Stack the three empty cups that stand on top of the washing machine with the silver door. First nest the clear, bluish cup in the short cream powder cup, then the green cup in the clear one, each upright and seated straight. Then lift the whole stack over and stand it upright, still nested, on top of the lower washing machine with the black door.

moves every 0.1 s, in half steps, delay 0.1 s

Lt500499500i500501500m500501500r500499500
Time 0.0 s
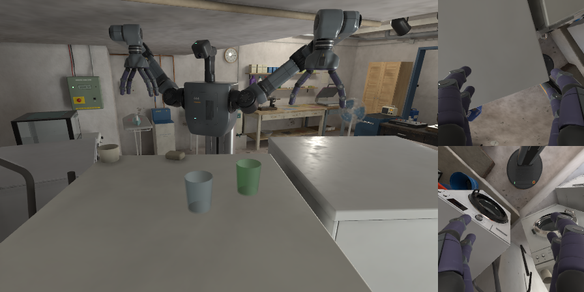C518 R405531549500600500593500462151t522413676i522587676m478587676r478413676e382481652 L594531474500600500407500538151t522588676i522412676m478412676r478588676e611490576

L498508494495502503500t500491500i500509500m500509500r500491500
L495520482487504506500t500488500i500512500m500512500r500488500
L490538465476506512500t500489500i500511500m500511500r500489500
L480552448465508523500t500492500i500511500m500511500r500489500
L463554433456510531500t500495500i500511500m500511500r500489500
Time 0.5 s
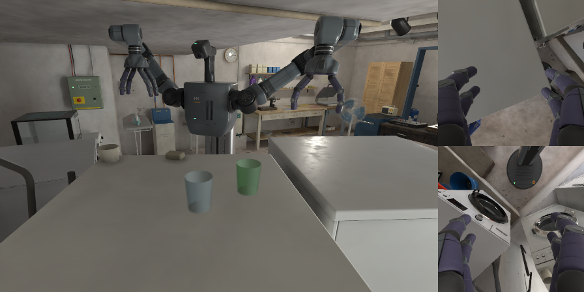C518 R405531549500600500593500462151t522413676i522587676m478587676r478413676e382481652 L592537467492599487409498541131t522575676i522425676m478425676r478575676e614495577

L447548422450510537500t500495500i500511500m500511500r500489500e543586516
L431536416451512542500t500494500i500511500m500511500r500489500e538586505
L419520413452512546500t500493500i500511500m500511500r500489500e533586491
L412504410455512547500t500492500i500511500m500511500r500489500
L411492409459514546500t500492500i500511500m500511500r500489500
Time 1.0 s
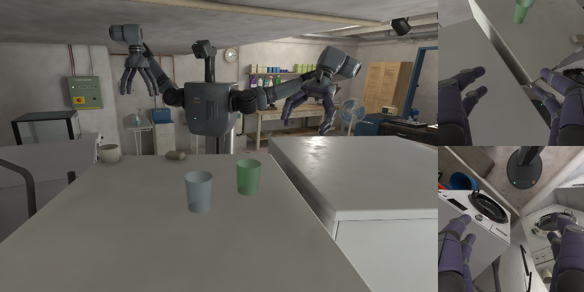C518 R405531549500600500593500462151t522413676i522587676m478587676r478413676e382481652 L573546444454574451417485554105t522565676i522442676m478442676r478558676e626518578

L414486406464516540500t500491500i500505500m500505500r500495500
L415484403469516532500t500491500i500504500m500504500r500496500
L414482402471516521500t500491500
L412482403471518508500t500501500i500506500m500506500r500494500
L409484405475516496500t500497500i500511499m500511499r500489499
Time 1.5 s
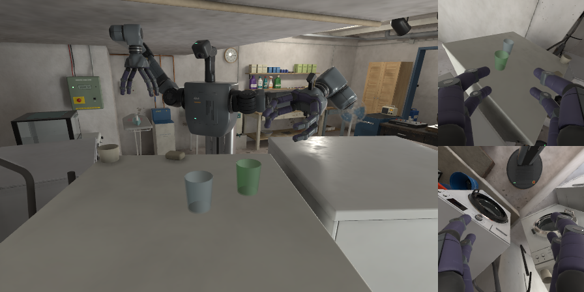C518 R405531549500600500593500462151t522413676i522587676m478587676r478413676e382481652 L548541418428542444433481572083t522552676i522450676m478450676r478550676e627536557

L408484408477512485500t500499500i500502500m500502500r500498500
L409482410478504476500t500493499i500504499m500504499r500496499
R498500501 L412480410483496473500t500498499i500494500m500494500r500506500e431526387
L412480410490486475500t500499500e421506392
L409482410499474481500e414490402
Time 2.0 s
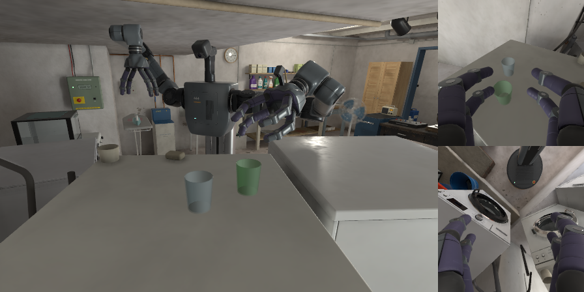C518 R405531549500600500593500462151t522413676i522587676m478587676r478413676e382481652 L523536393432544441437506578075t522549675i522454676m478454676r478546676e612547524

L408492408506464491500
L406504408511456502500
L413520412511456509500
L428536421507464510500
L450546440502476506500
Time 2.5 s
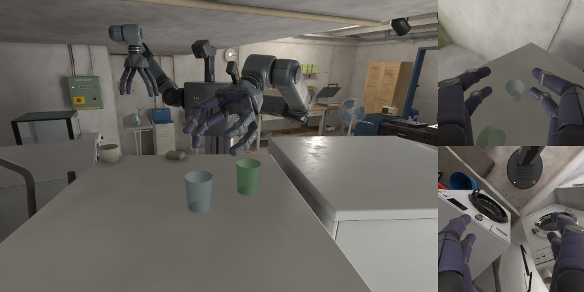C518 R404531549500600500593500462151t522413676i522587676m478587676r478413676e382481652 L499538368455551427416502554080t522549676i522451676m478451676r478549676e586543500

L475544461500486503500
L495532482
L501516494
hold
hold
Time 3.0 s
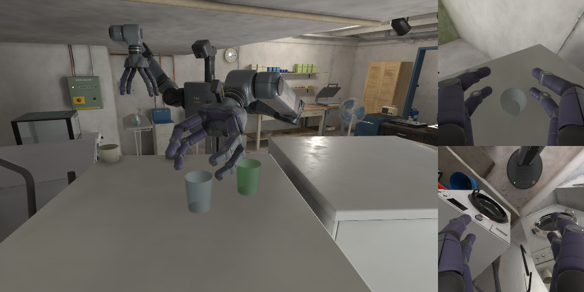C518 R405531549500600500593500462151t522413676i522587676m478587676r478413676e382481652 L493546360460550423411500546080t522549676i522451676m478451676r478549676e576544495

hold
hold
L501502509
L501506519t500496500i500504500m500504500r500496500
L500518517t500495500i500505500m500505500r500495500
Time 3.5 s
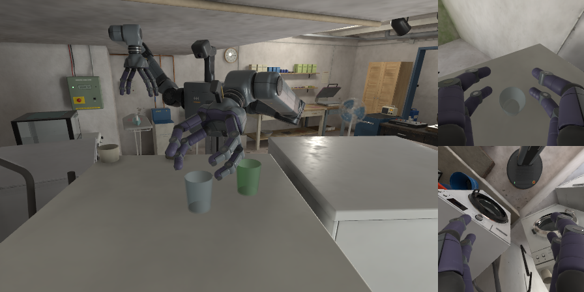C518 R404531549500600500593500462151t522413676i522587676m478587676r478413676e382481652 L493547362460550423411500546079t522549676i522451676m478451676r478549676e577544496

L500532510t500499500i500501500m500501500r500499500
L500532503t500496500i500506500m500506500r500494500
L499526498t500499500i500501500m500501500r500499500
L499516498t500496500i500505500m500505500r500495500
Lt500499500i500499500m500499500r500501500
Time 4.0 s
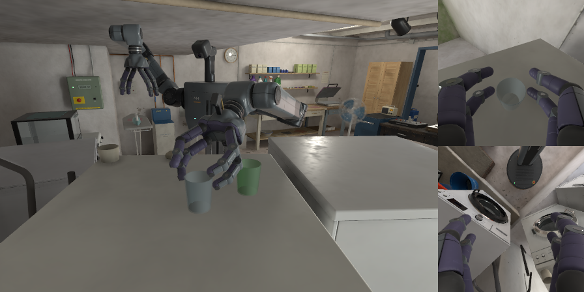C518 R405531549500600500593500462151t522413676i522587676m478587676r478413676e382481652 L493554363460550423411500546069t522544676i522456676m478456676r478544676e580547497

hold
Lt500496500i500504500m500504500r500496500
Lt500495500
Lt500495500
L500500500t500499500i500501500m500501500r500499500
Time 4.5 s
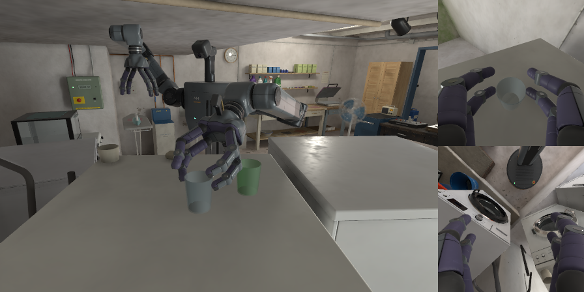C518 R405531549500600500593500462151t522413676i522587676m478587676r478413676e382481652 L493554363460550423411500546060t522539676i522460676m478460676r478540676e580547497

Lt500496499i500505499m500505499r500495499
Lt500498500i500503500m500503500r500497500
Lt500497500i500504500m500504500r500496500
Lt500495499i500507499m500508499r500492499
Lt500501500i500500501m500501500r500499500
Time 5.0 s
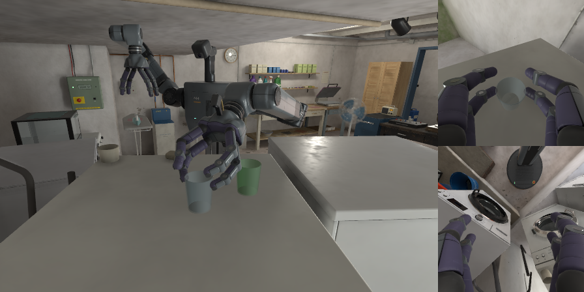C518 R405531549500600500593500462151t522413676i522587676m478587676r478413676e382481652 L493554363460550423411500546053t522536676i522464676m478463676r478537676e580547497

Lt500502500m500501500
hold
Lt500501500i500498500r500499500
Lr500498500
L498498501m500502500
L490490510501500502500
L477482519500502503500
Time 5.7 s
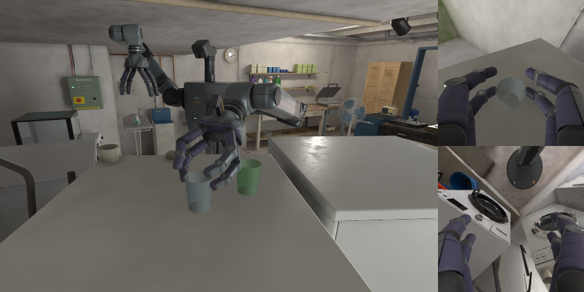C518 R405531549500600500593500462151t522413676i522587676m478587676r478413676e382481652 L493554364460550423411500546054t522537676i522463676m478462676r478537676e580546497

L460470533500504503500r500498500
L446460548502506503500r500497500
L436454555502506503500m500503500
L431458558502506503500e488480494
L427466559502508503500e489480495
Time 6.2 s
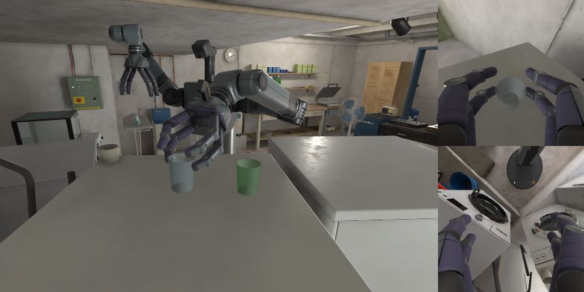C518 R405531549500600500593500462151t522413676i522587676m478587676r478413676e382481652 L481545374456550425413497549054t522537676i522463676m478462676r478537676e580544497

L425476560504508502500
L424484563502508503500
L424494563503508505500
L423496564503508505500m500504499
L423498564502508503500r500497499
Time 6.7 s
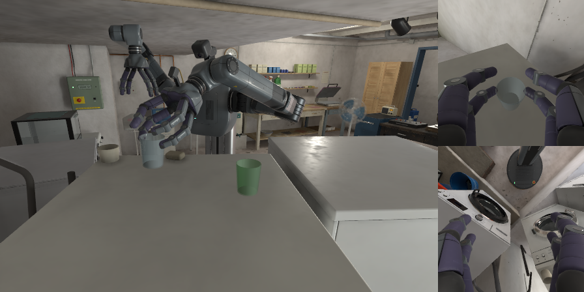C518 R405531549500600500593500462151t522413676i522587676m478587676r478413676e382481652 L458539393448550430417492556054t522537676i522463676m478463676r478537676e575541495

L423502564502508503500
L422502562503508505500r500496499
L422502562505506504500
L422500562504508502500
L423500564502508503500
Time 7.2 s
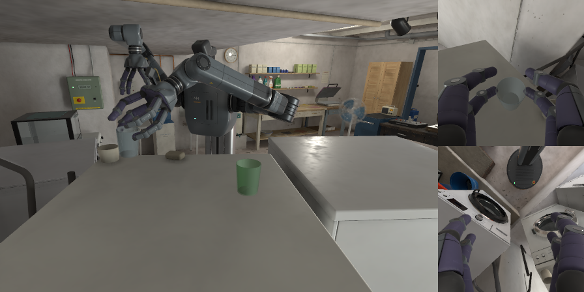C518 R405531549500600500593500462151t522413676i522587676m478587676r478413676e382481652 L439540409443550435421488560054t522537676i522463676m478463676r478537676e569540493

L423502564502508503500
L427502559502508503500e465490493
L433500554503506505500
L449500543502504503500
L468500527501504502500r500495499
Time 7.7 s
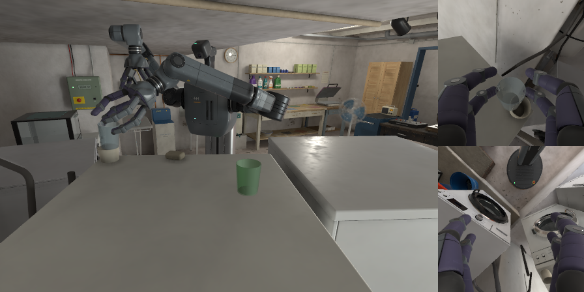C518 R405531549500600500593500462151t522413676i522587676m478587676r478413676e382481652 L418540426437550440426484565054t522537676i522463676m478463676r478537676e558539490

L486500512m500504499
hold
hold
hold
Lr500495500
